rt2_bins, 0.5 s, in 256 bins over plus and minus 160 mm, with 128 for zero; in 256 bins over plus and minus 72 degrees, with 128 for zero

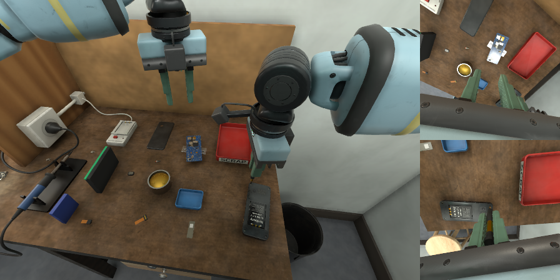R 488 -55 81, 0 0 -100, 99 15 0, 12. L 567 122 196, 0 0 -100, 35 -94 0, 32. Base. Head 8 45. Camera 236 11 410, 70 10 -71, 14 -99 0

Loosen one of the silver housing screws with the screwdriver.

0 128 126 123 128 128 128 255 128 128 128 128 128 128 180 128 128 128 128 128
